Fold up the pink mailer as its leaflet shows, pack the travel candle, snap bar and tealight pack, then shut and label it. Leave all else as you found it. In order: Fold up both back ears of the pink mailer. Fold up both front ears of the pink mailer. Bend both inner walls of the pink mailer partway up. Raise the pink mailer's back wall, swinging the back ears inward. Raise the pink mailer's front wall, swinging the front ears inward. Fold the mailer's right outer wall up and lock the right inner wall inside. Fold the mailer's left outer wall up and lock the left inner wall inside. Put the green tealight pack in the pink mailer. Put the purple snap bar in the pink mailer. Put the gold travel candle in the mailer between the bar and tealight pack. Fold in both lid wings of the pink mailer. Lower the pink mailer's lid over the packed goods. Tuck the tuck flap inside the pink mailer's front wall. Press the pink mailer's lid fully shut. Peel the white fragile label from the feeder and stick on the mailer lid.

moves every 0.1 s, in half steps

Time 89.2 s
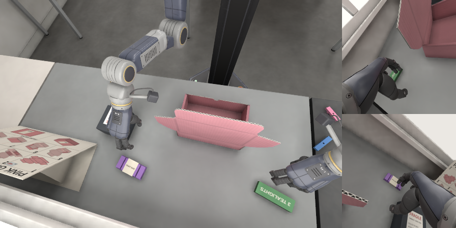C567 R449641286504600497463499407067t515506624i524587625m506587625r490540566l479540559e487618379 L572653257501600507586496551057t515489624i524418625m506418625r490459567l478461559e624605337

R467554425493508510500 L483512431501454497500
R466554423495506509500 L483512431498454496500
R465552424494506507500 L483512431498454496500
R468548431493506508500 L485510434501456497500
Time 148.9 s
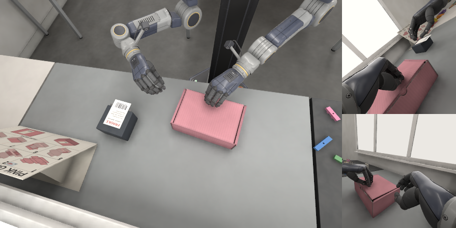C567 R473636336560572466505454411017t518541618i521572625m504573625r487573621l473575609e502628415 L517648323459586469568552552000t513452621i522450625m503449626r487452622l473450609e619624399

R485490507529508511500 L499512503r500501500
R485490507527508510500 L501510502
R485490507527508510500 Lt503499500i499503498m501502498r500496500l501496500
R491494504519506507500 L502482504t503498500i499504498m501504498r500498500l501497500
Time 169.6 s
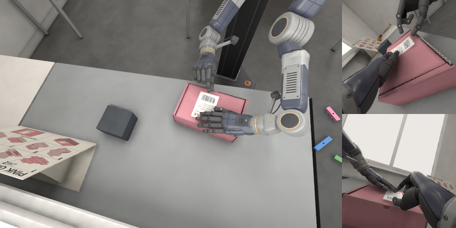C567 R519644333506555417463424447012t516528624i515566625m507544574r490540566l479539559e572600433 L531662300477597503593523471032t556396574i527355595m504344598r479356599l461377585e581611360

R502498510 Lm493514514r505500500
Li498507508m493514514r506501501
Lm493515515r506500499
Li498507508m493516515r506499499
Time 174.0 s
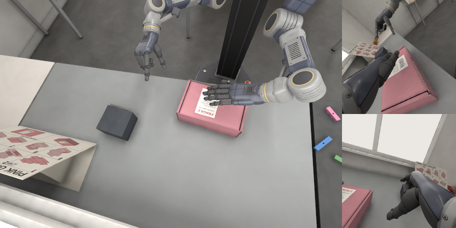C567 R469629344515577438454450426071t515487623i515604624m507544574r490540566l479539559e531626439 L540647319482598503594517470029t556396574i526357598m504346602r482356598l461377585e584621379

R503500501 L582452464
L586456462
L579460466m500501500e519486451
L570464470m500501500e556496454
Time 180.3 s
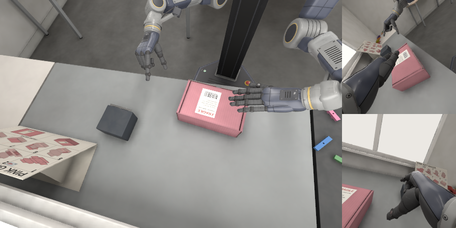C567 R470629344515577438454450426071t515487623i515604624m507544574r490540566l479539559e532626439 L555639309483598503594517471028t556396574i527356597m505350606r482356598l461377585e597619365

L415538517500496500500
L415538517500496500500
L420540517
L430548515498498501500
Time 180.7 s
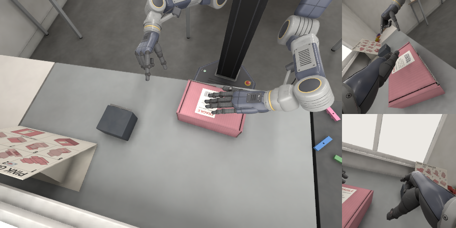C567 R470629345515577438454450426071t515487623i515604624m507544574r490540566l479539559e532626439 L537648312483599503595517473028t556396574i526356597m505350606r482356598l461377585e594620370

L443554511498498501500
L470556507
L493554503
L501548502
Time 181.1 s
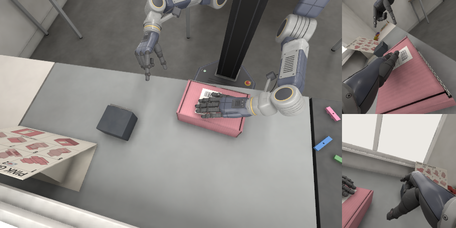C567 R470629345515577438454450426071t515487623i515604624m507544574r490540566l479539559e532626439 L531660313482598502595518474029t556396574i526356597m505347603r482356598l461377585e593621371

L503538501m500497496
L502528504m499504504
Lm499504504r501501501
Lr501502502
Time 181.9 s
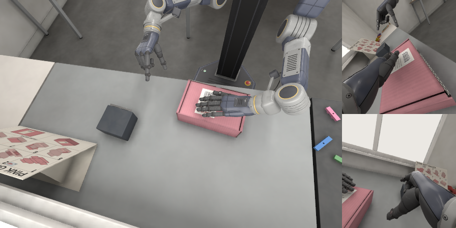C567 R470629344515577438454450426071t515487623i515604624m507544574r490540566l479539559e532626439 L532653313481598502595519474028t556396574i526357597m504350606r483356598l461377585e593621371

L553428504m500499497r500500499
L575446505m501497497
L589456503m501499500
L595462500m501499500
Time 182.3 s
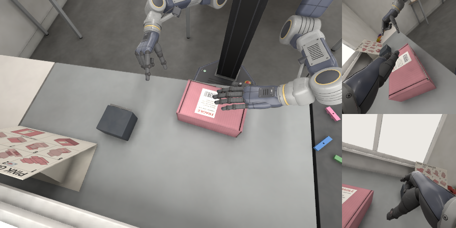C567 R470629345515577438454450426071t515487623i515604624m507544574r490540566l479539559e532626439 L549642313482598502595518474029t556396574i527357597m504347602r483356597l461377585e596622372

L593464501
L587464502
L582466501
L560476501e527498487
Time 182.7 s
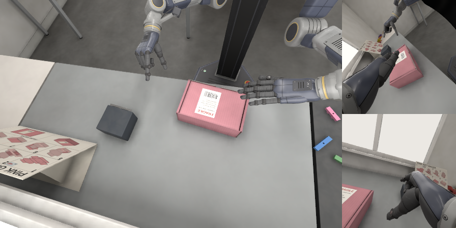C567 R470629345515577438454450426071t515487623i515604624m507544574r490540566l479539559e532626439 L567634313482598502595518474029t556396574i527357597m505347602r483356597l461377585e600622370

L527490501e523500492
hold
hold
hold
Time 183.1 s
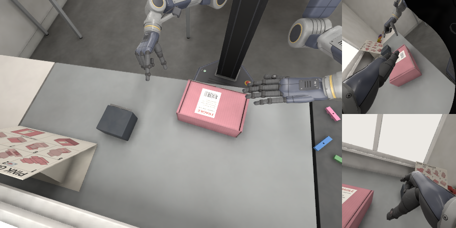C567 R470629344515577438454450426071t515487623i515604624m507544574r490540566l479539559e532626439 L569634313482598502595518474029t556396574i527357597m505347602r483356597l461377585e603622369

hold
L499498503
hold
L499498503
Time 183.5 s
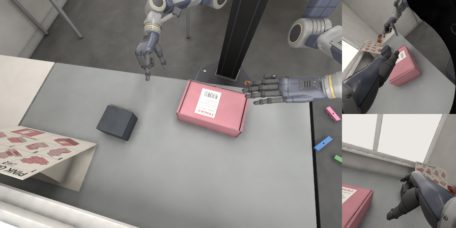C567 R470629345515577438454450426071t515487623i515604624m507544574r490540566l479539559e532626439 L569634313482598502595517474029t556396574i527357597m505347602r483356597l461377585e603622369

hold
hold
hold
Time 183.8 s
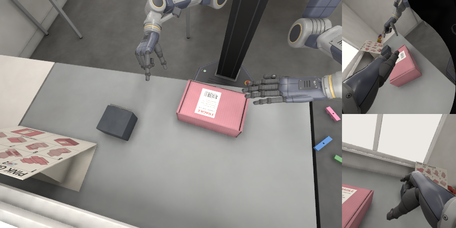C567 R470629345515577438454450426071t515487623i515604624m507544574r490540566l479539559e532626439 L568634313483598502595517474029t556396574i527357597m505347602r483356597l461377585e603622369

hold
hold
hold
hold
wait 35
done
